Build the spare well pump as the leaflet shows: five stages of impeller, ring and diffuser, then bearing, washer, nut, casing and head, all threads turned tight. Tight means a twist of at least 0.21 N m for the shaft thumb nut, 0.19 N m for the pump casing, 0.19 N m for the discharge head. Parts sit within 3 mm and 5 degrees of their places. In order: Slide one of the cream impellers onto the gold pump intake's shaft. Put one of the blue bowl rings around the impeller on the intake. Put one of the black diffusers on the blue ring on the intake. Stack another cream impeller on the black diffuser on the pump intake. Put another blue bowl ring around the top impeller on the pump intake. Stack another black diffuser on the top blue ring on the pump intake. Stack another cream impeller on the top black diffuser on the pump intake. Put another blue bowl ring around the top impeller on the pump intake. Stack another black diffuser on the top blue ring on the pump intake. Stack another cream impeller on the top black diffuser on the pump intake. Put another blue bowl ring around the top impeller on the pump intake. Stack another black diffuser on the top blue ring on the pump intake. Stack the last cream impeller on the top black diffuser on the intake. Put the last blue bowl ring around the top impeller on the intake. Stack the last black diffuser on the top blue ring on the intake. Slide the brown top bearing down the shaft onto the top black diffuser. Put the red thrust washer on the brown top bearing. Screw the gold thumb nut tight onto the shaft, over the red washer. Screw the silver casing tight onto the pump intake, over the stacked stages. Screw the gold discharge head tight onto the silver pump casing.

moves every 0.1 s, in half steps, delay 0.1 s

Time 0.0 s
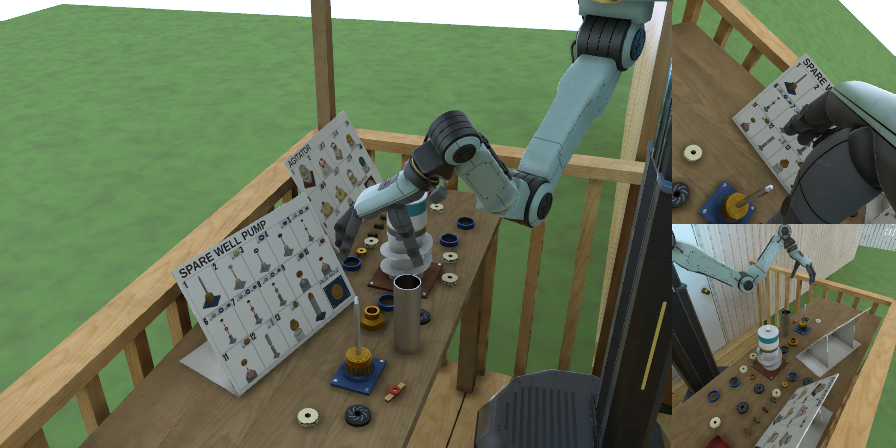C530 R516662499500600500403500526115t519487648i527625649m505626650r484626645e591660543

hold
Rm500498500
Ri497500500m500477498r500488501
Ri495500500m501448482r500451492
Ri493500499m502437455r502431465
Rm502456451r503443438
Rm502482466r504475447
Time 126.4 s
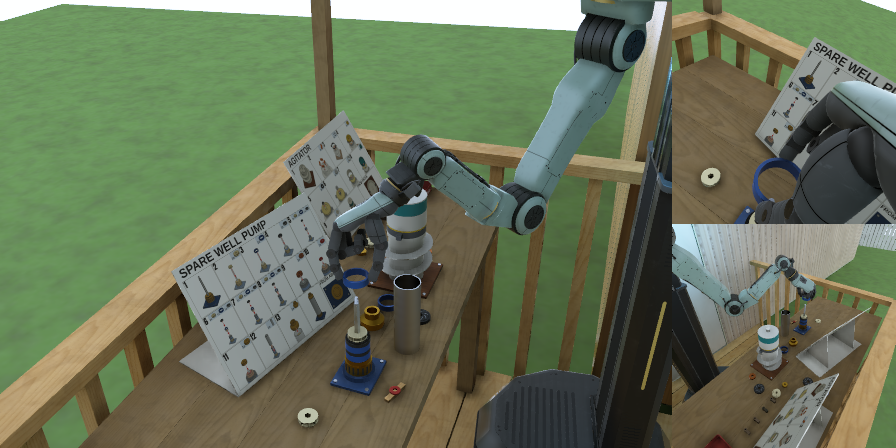C530 R504685515494592462402501517030t521522649i520588650m508554576r487552567e598681572

R500606502
R500600504
R502578504
R502552504
R500528504
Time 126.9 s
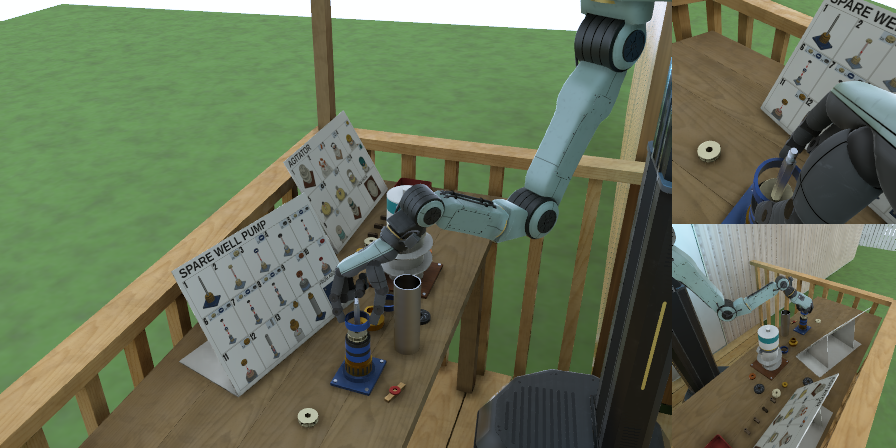C530 R504710515494592462402500517030t521522649i520588650m508554576r487552567e607687578

hold
hold
hold
R500508502
R500518502
R500520502
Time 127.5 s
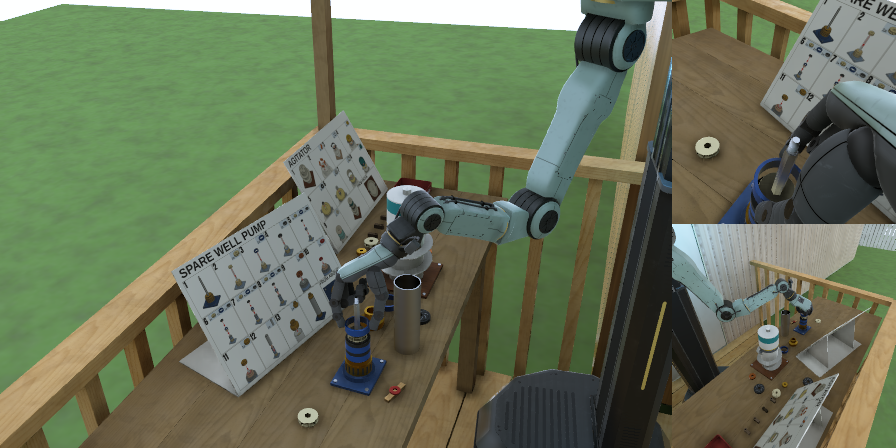C530 R504712515493592462402500518030t521522649i520588650m508554576r487552567e608688579

R500518502
R500516502
R500512502
R500506500
hold
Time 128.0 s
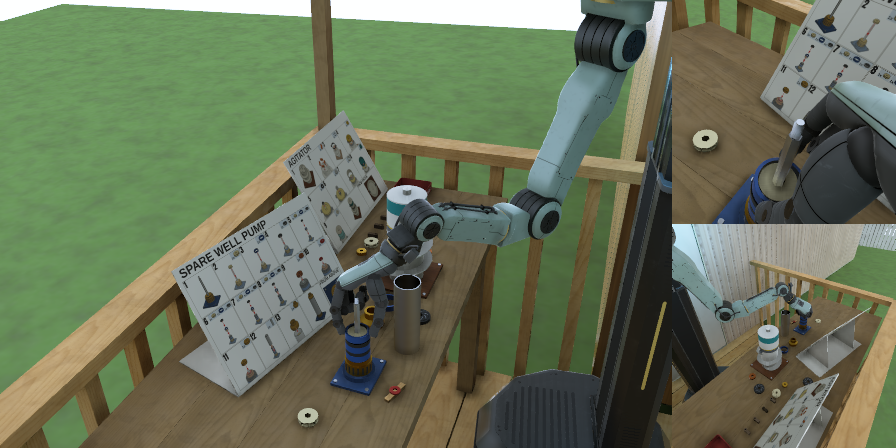C530 R504717516493592462402500518030t521522649i520588650m508554576r487552567e609689580

hold
Rt500512499i501489499
Rt499502501i499501501m500500502r500500501
Rt499487502i499516502m500499506r500498504
Rt499474501i500532499m500499510r500499506
Rt500473499i501528498m499499510r500499506
Rt500482498i501516497m499500507r500499507
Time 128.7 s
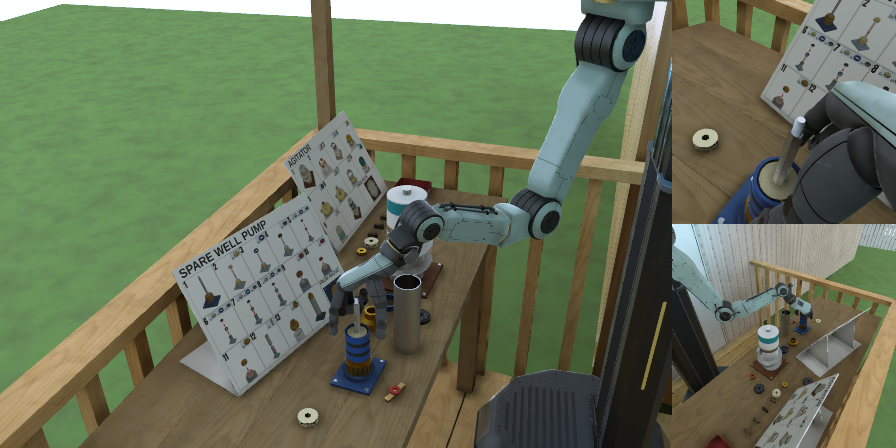C530 R504718516493592462402500518062t520502651i519614651m508553584r487550572e609689580

Rt500489497i500507498m500500504r500499506
Rr500499505
Rr500499502
Rt500501500
R500486500t500505501i500497501
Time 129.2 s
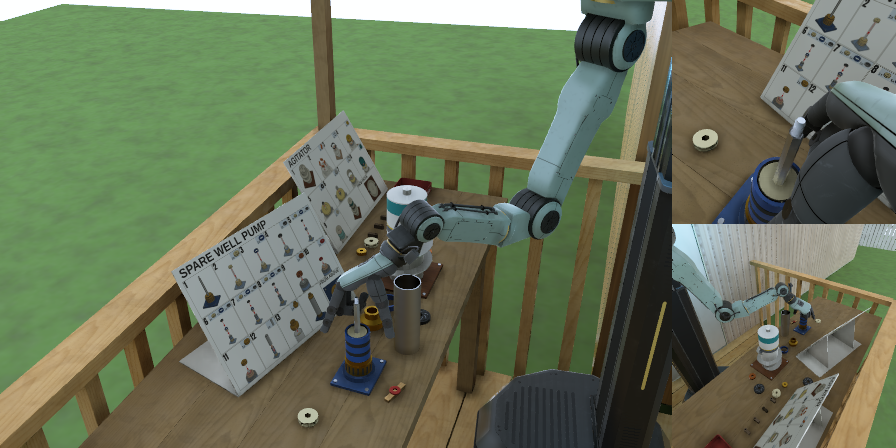C530 R504717516493592462402500518082t520488648i520625648m508552590r487549580e609689580

R500468500t500508501i500493502
R500442500t500510500i500491501
R500416502t500510500i500490500
R500400502t500510500i500491500
R498396504t500510500i500490500
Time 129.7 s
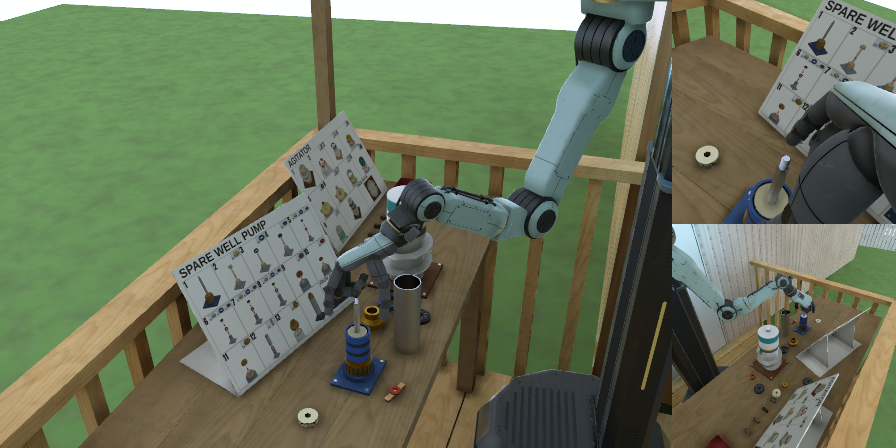C530 R504702516493592461402500518062t520501648i520612650m508552590r487548580e607687578

R491426528500508500500t500509498i500490499
R481472565500520500500t500510492i500489493
R480516587500528500500t501511485i501490487
R484542591500530500500t500503494i500496492
R496554590502530500500t500501496i501497492
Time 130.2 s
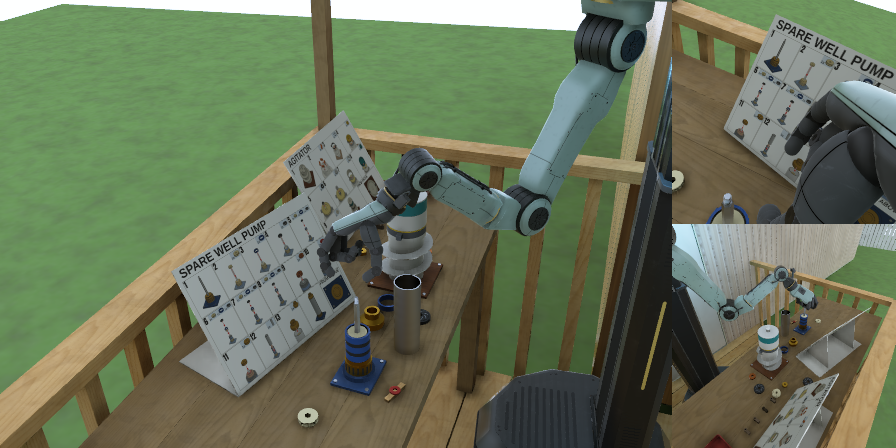C530 R500693530486592463406500533035t521519637i520594640m508552590r487548580e603686579

R510556587502528500500t500502496i499500500
R529554581500528500500t499503495i501498496
R545554578500528500500t500501497
R559554569502528500500
R570554557502528498500
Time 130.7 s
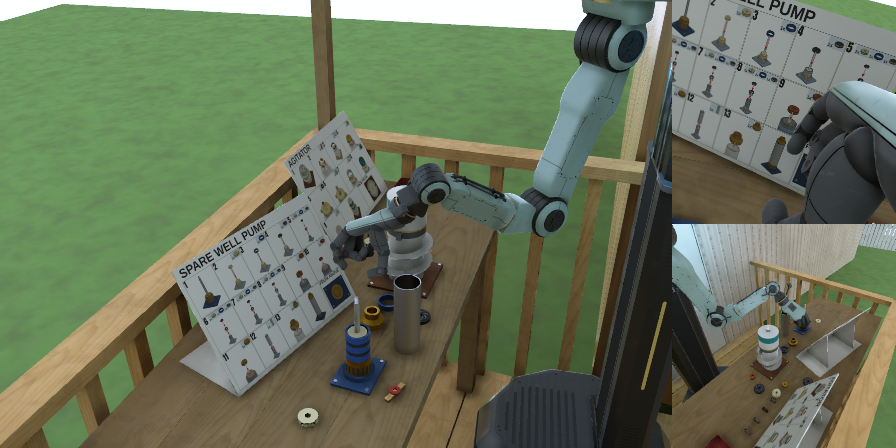C530 R507708553477592468418500557033t520520633i521592634m508552590r487548580e616693589

R580554539500528498500
R589554522500526500500
R592554510502524500500
R592556502502522498500
R584564498500520498500
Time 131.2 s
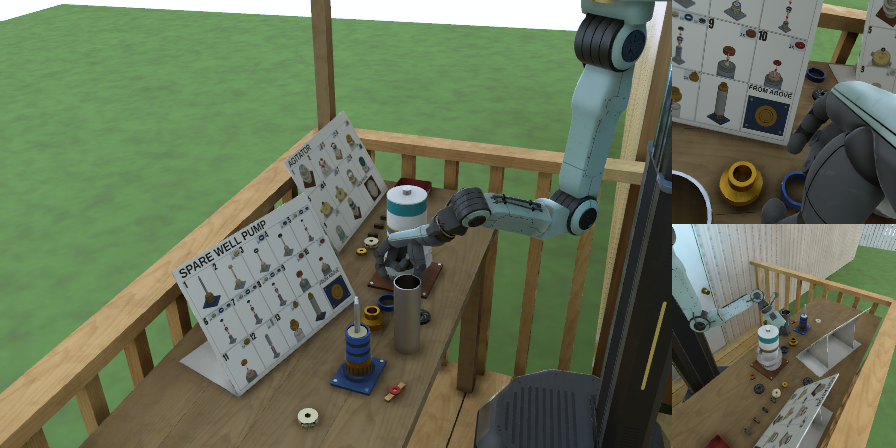C530 R529723562470592475434499575033t521520633i521592634m508552590r487548580e638698597

R568574497500516498500
R544570498500510498500
R520556499
R506534500
R502514500
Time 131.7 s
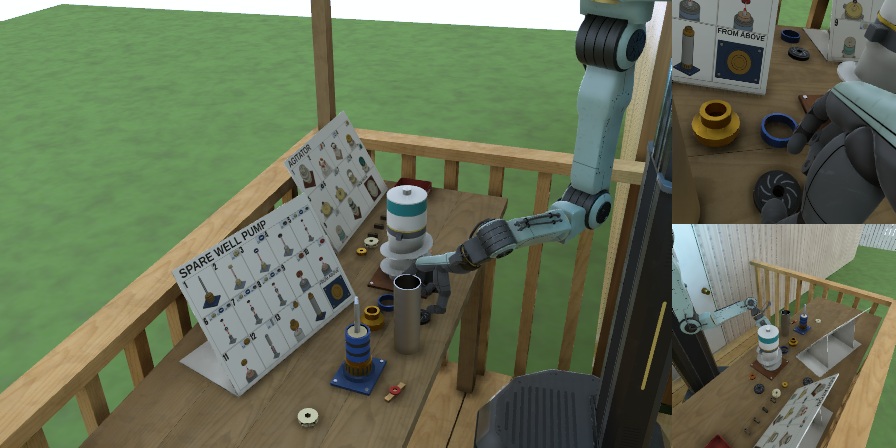C530 R542739561468592478443500582033t521520633i521592634m508552590r487548580e649698604

hold
hold
R500508500
R498518498
R498524498
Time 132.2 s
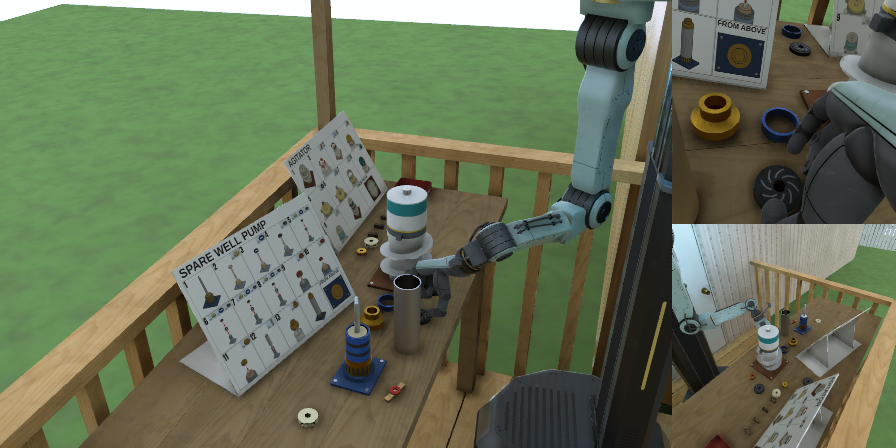C530 R542742561468592478443500582033t521520633i521592634m508552590r487548580e649698604

R500526500
R502522500
R500514500
R500508500
hold
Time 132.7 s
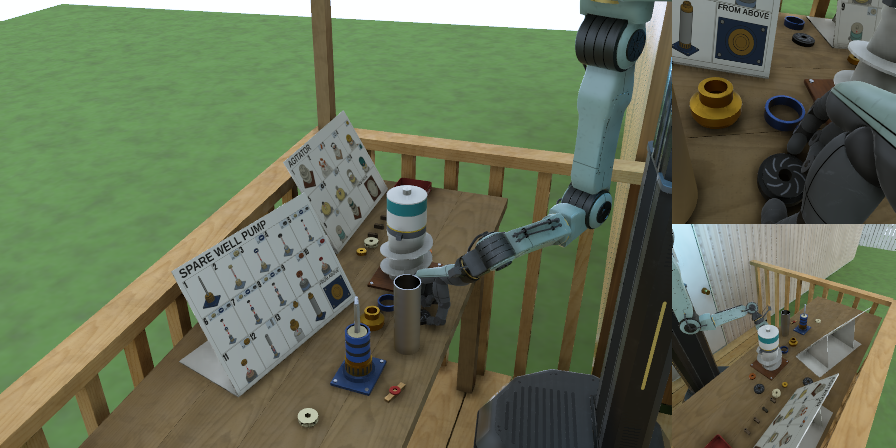C530 R542747561468592478443500582033t521520633i521592634m508552590r487548580e649698604

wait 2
Rt501504495i500497496
Rt502505495i501495496
R500502502t501504497
R500502502500502500500t501503500i501496500
R500502500t499500502i500497499m500500499
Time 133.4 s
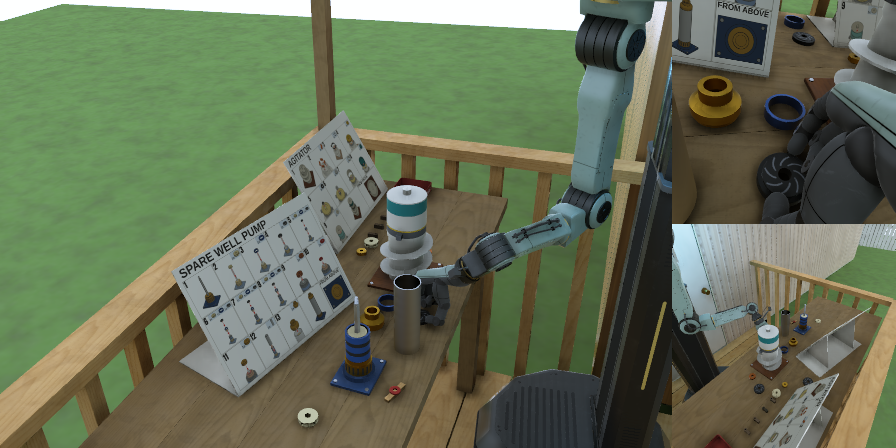C530 R542748561468592478443500582028t522524629i522589631m508552590r487548580e649698604

Rt499503501i500494498m500500496r500500497
Rt500507499i501492497r500500496
R500500500i501493498m500500496
R500490500t500508498m500500496r500500497
R498476500m500500496r500500497
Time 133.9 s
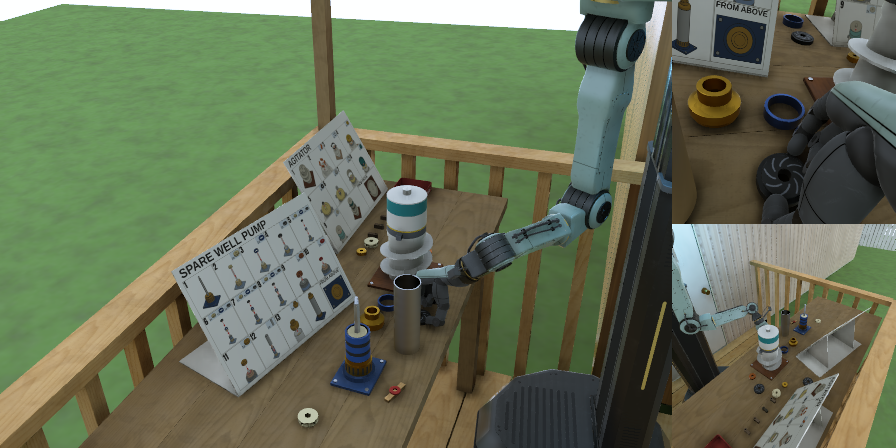C530 R542747561468592478443500582028t522523631i522588630m508553584r487548575e649698604

R488454501500496500500m500500496r500500497
R474434501500490500500m500500496r500501497
R450430502500482500500m500500496r500501497
R426436501500476500500
R414446498502472500500m500501497r500501497
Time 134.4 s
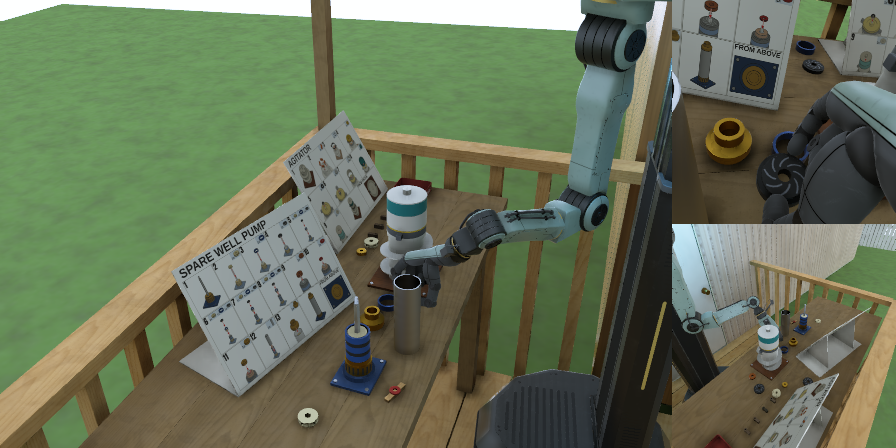C530 R534733561471592475435500576028t521523631i522588630m508553578r487549571e646698602

R410450496502470500500
R413450486500472500500
R419444473500474502500r500502499
R430440457500476502500
R442440443498478502500
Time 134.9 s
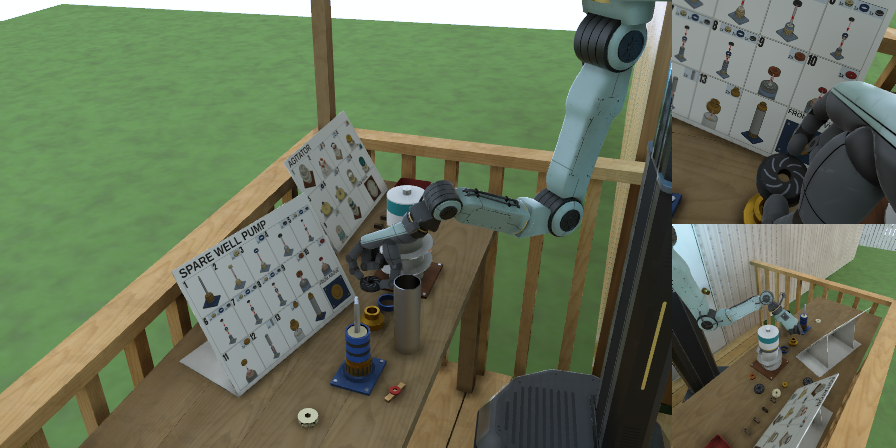C530 R511718557479593469417500556029t521523631i522588630m508554576r487551568e627696594

R455438434498480502500
R467436429498480502500
R479434425498480502500
R489436421498478502500
R499438422500478500500
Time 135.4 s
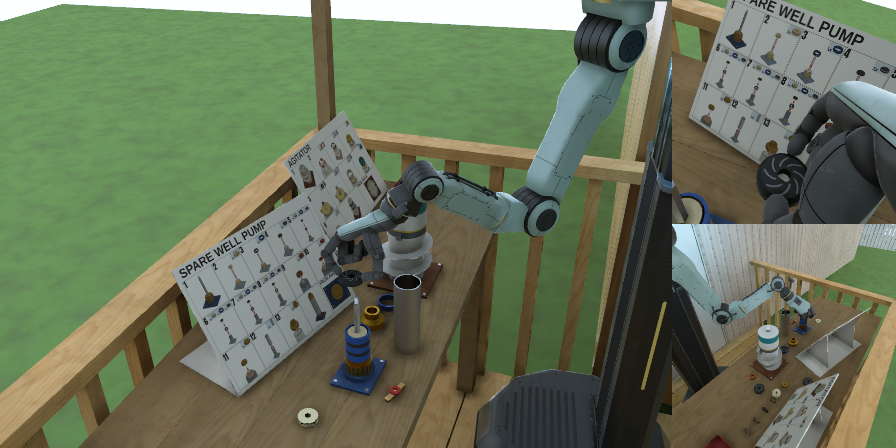C530 R502701538484592464408500539029t521523631i522588630m508554576r487552568e610690585

R507442420500478500500
R510456416500478500500
R509478420500478500500
R506504448500484500500
R503524480
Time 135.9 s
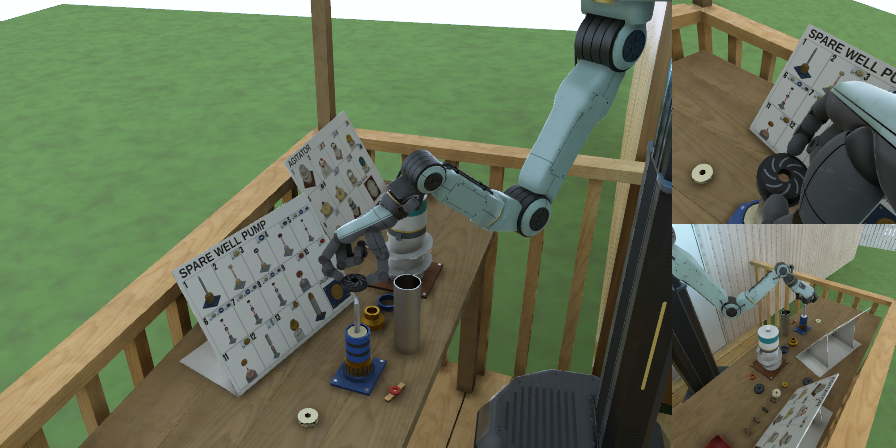C530 R504690516492592463402499519029t521523631i522588630m508554576r487552568e601684575

R502522498
R502508502498500500500
hold
Rt501508497i501493499
hold
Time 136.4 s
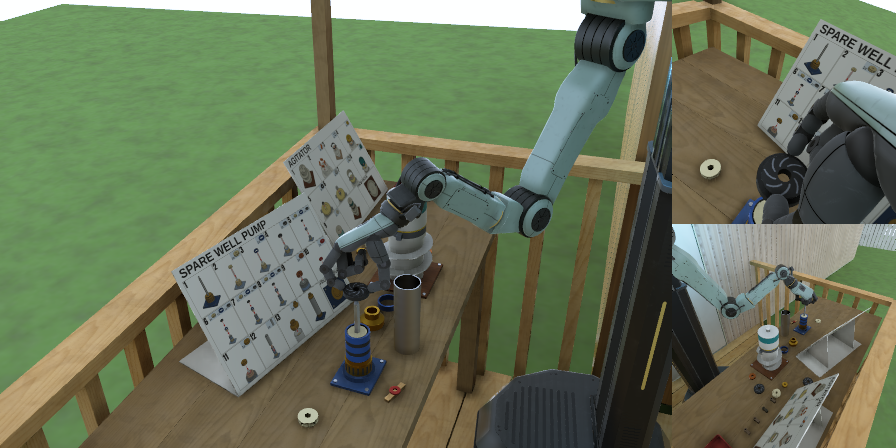C530 R504693515493592462402500518029t521523631i522588630m508554576r487552568e602684575

R500504502
R500508502
R500510500
R500508500
R500510500
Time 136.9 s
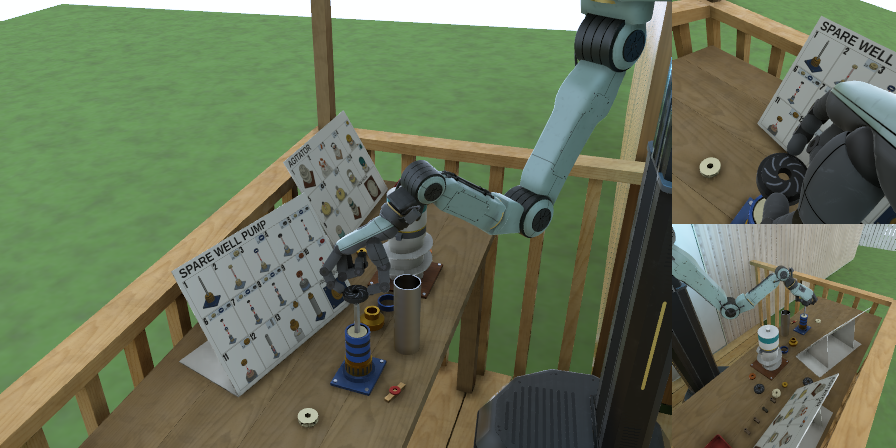C530 R504695515493592462402500518028t522524630i522588631m508554576r487552568e603685575

R500510500
R500510500
R500510500
R500510500
R500510500
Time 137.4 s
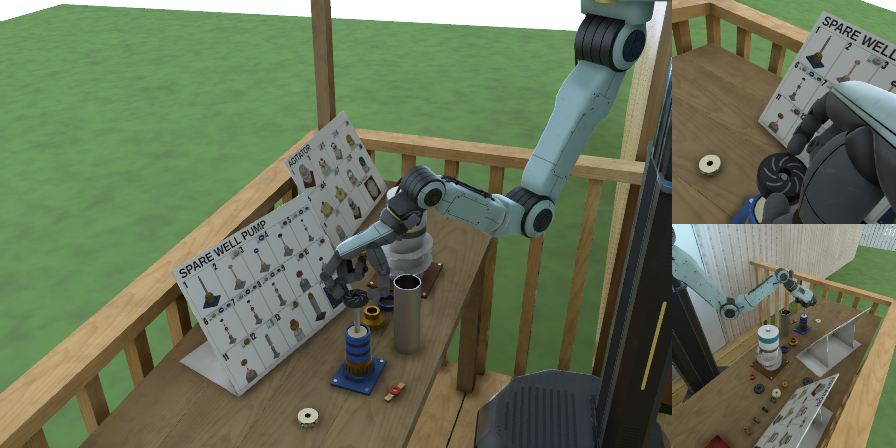C530 R504698515493592462402500518028t522524630i522588631m508554576r487552568e604686576

R500510502
R500508502
R500508500
R502508500
R500508500
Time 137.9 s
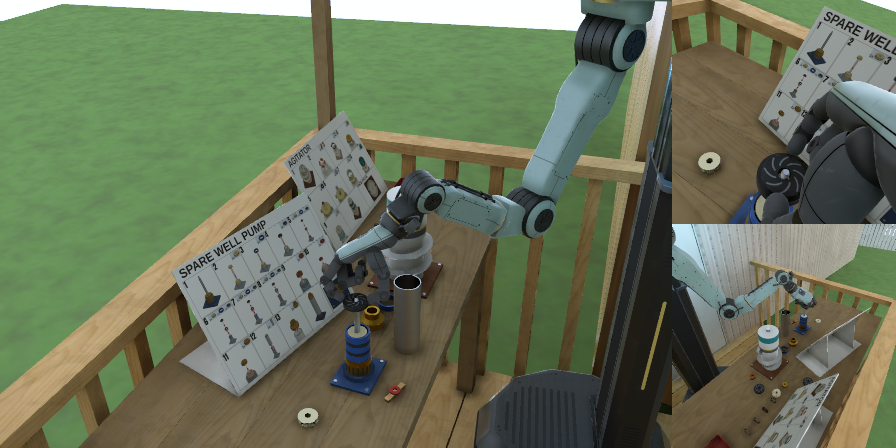C530 R504701515493592462402500518028t522524630i522588631m508554576r487552568e605686576

hold
hold
hold
R500512500
R500528500
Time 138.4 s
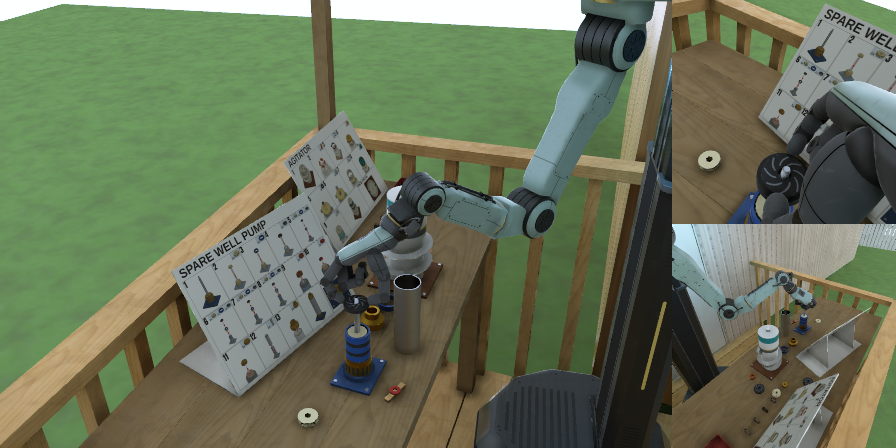C530 R504701515493592462402500518028t522524630i522588631m508554576r487552568e605686576

R498548500
R498558500
R500554500
R500542500
R500526500
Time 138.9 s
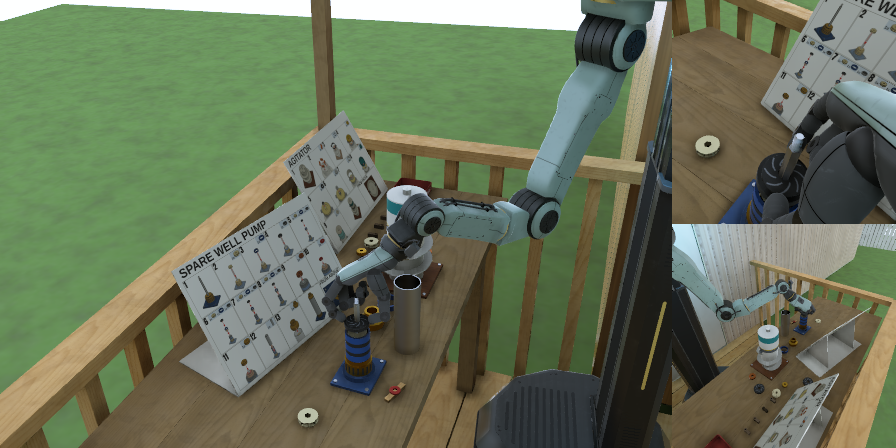C530 R504715515493592462402500518028t522523630i522588631m508554576r487552568e609688579

R500516500
R500508500
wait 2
Rt500504499i500496499
Rt501500500i500499500
Rt500499500i500501501
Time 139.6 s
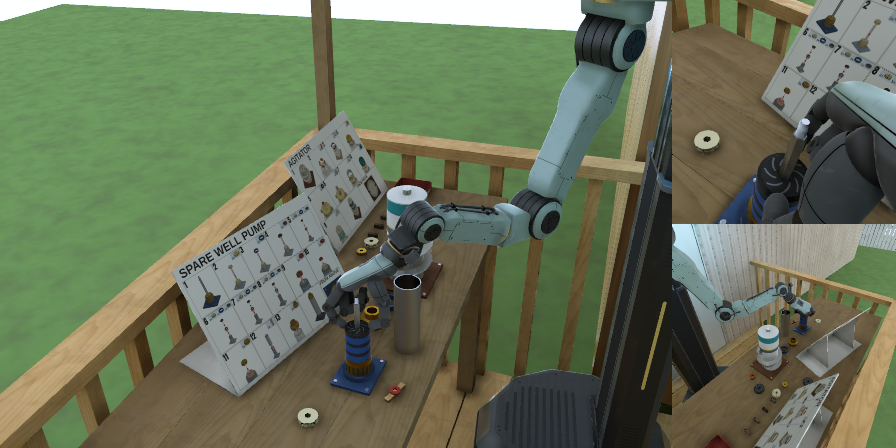C530 R504717515493592462402500518028t522523630i522588631m508554576r487552568e609689579

Ri500501502
Rt499498500i499502504
Rt499498501i499502504
R500490500i499502503
R500474500t500498503i500501501m500499503r500499502
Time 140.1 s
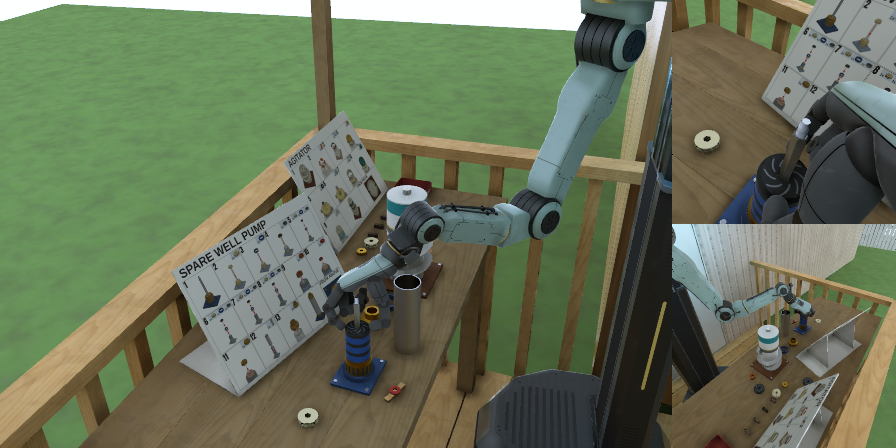C530 R504718515493592462402500518032t521521630i521590636m508554576r487552568e609689579

R500448500i500500499m500499507r500497507
R500424500i500500498m500498509r500497508
R498410500504498498500i500501498m500500507r500498508
R498410498510494496500m500500506
R498424496516488497500t499501500m500501504r500500503
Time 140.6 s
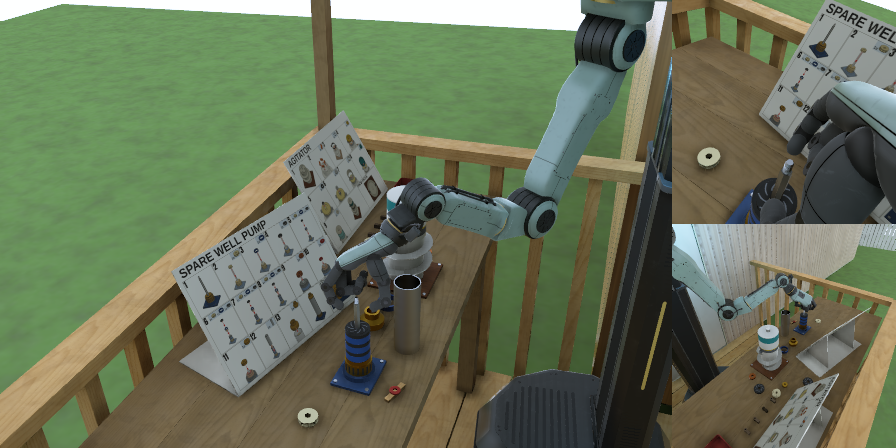C530 R504702515493592463402500518033t522519633i521591635m508552585r487549576e605686576

R498444496524484497500
R500468496524484497500m500500501r500500501
R500494498516490497500
R500508500508494498500m500500501
hold
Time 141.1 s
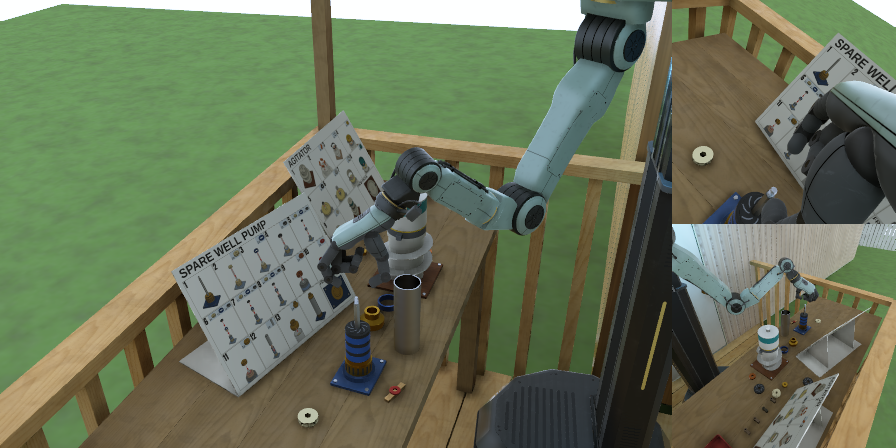C530 R504690515499598479400500506033t521520633i521592634m508552589r487549579e597680570

R500500500
hold
hold
B503500504
R500500500 B511500515
B522501530
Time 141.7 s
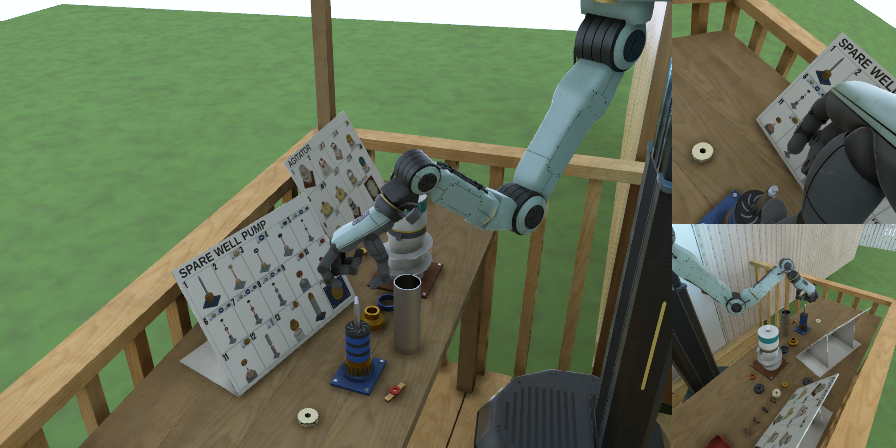C530 R504690514499598480400500504033t521520633i521592634m508552590r487549579e596680569

R496504498 B531501542
B535501547
B534501546
R502498498 B528501540
B519501526
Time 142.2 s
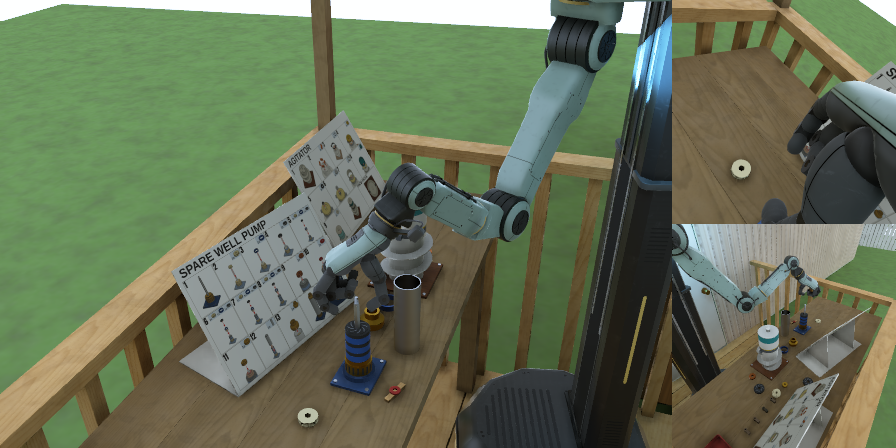C530 R502691494503598480401500490033t521520633i521592634m508552590r487549579e586680562

R504496501 B508500510
R501498504
hold
R501498502
hold
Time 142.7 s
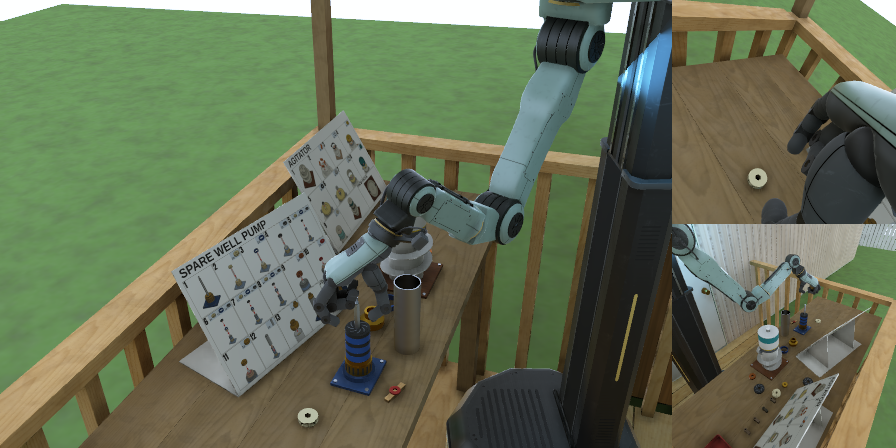C530 R503691488503598480401500485033t521520633i521592634m508552590r487549579e583679560

hold
hold
hold
R498484500500502500500t501502496i501498496
R490478500498506500500t500501500i500499500
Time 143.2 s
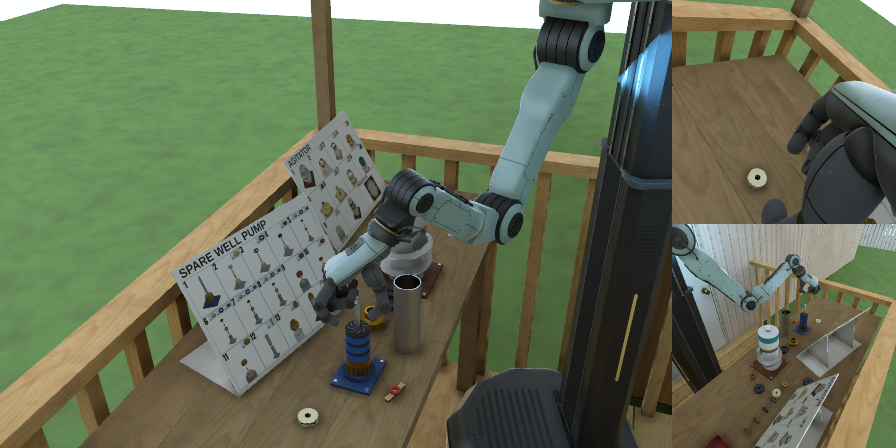C530 R503691488503598480401500485033t521520633i521592634m508552590r487549579e583680560

R476514496494516499500t500504499i500496499m500500498r500500499
R464562495492526500500t501502498i501498498m499500500r500500501
R458588494490530500500t500501500i500498499m500500499r499500500
R456594493489532501500t500503500i500497499m500500497r500500497
R454592493489534503500t500499499i500500499m500500501r500500501
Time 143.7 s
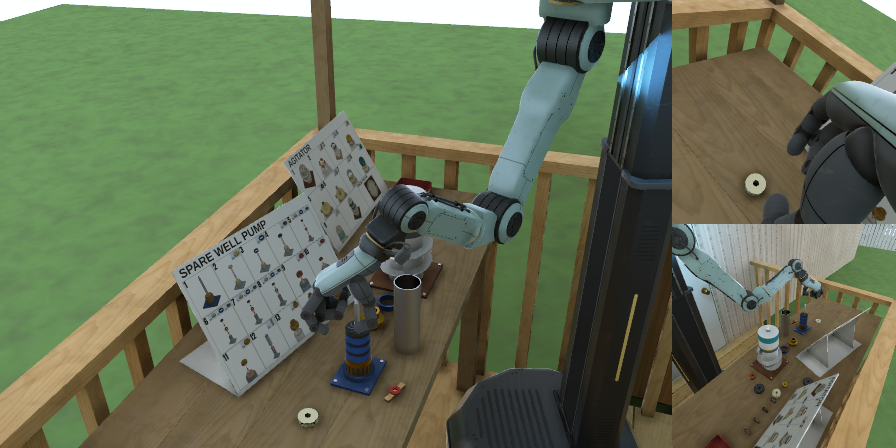C530 R495699486500597474400501502028t522524630i522588631m508552589r486548580e582679560

R454586493489534503500t501501499i501498498m500500501r501500500
R452584492488534505500t501499498i500502499m500500502r500500502
R452584492488534505500
R463584493491528504500
R474584496493520504500
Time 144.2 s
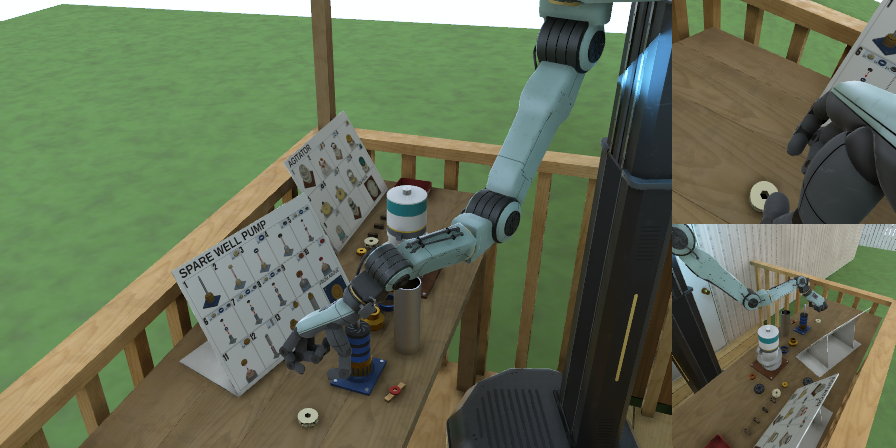C530 R482723484489593466406501533027t522524629i522588630m508552589r487548580e579676557

R486572499497512505500
R496554499
R500530500500502502500
hold
hold
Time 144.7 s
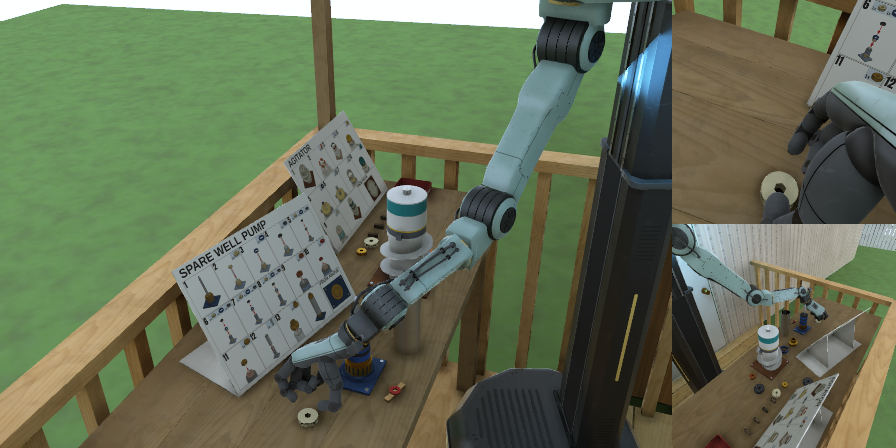C530 R478739483484592465409500542028t522524629i522589630m508552589r486548580e577672553

R500508500
R500520500
R500526500
R500528500
R500524500
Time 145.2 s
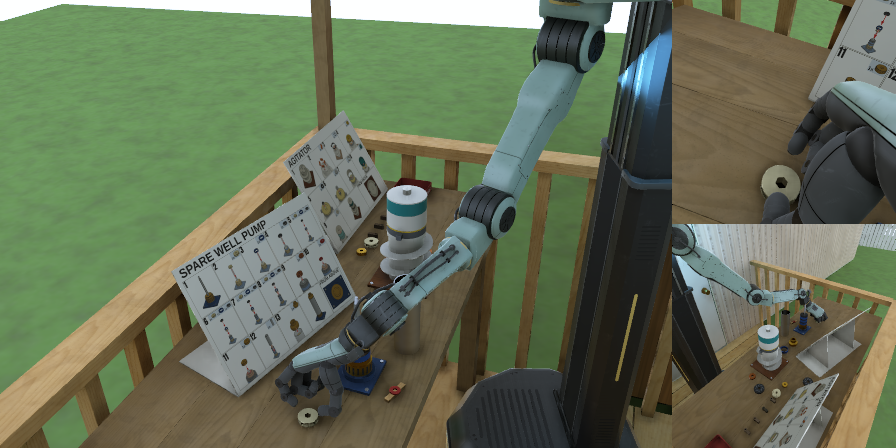C530 R478743483483592465409500542028t522524629i522589630m508552589r486548580e576672553

R500516502
R500508502
hold
hold
Rt500502500i500499500
Rt500505500i500496500
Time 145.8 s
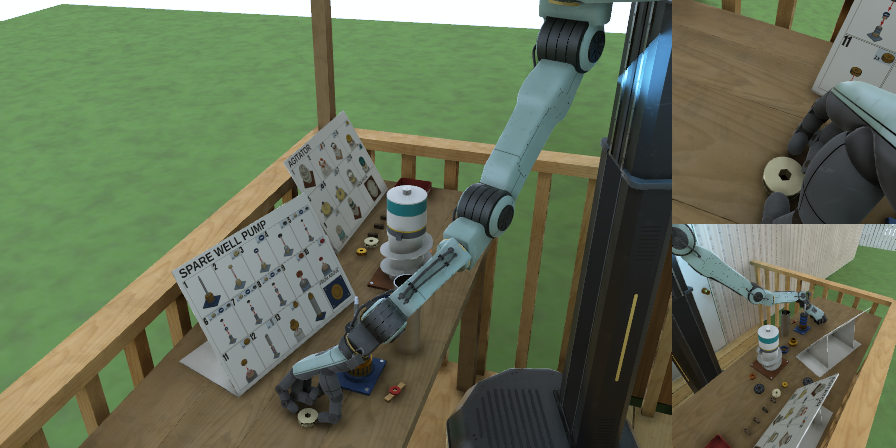C530 R478747483483592465409500543028t522524629i522589630m508552589r486548580e575670552

hold
Rt500504500i500496500
Ri500496500
Rt500502500i500496501
Rt500498500i500500501
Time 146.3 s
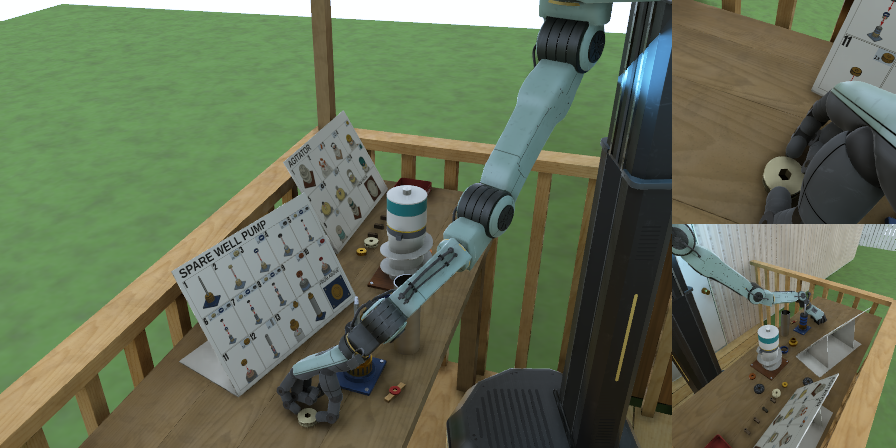C530 R478747483483592465409500542020t522529629i523583630m508552589r486548580e575670552

Rt500501499i500498499m500500499r500500499
Rt501503499i501496498m500500496r500500496
Rt501505499i501495498
R500498500t500504499m500500496r500500496
R500488500m500500496r500500497
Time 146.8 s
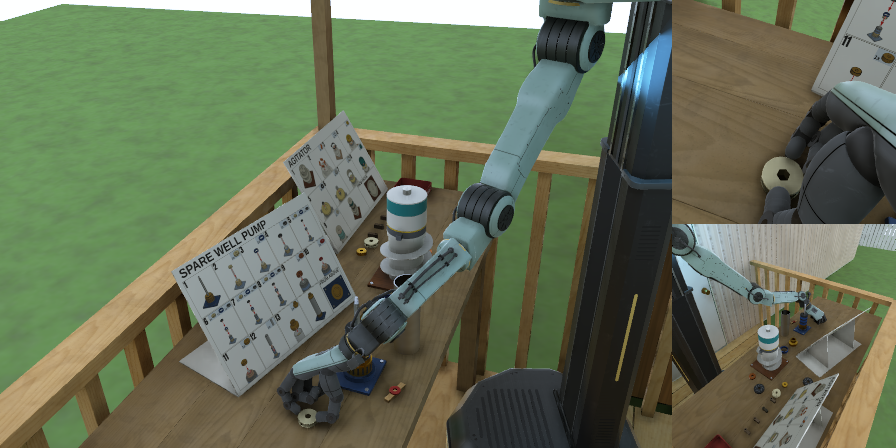C530 R478747483483592465409500542020t523529629i523582630m508553586r487548576e575670552

R500474500m500500496r500500497
R502450500t500505498m500500496r500501497
R501426502m500500496r500501497
R503408505i501495498m500500496r500501497
R508402510t500506498i501494498r500501497
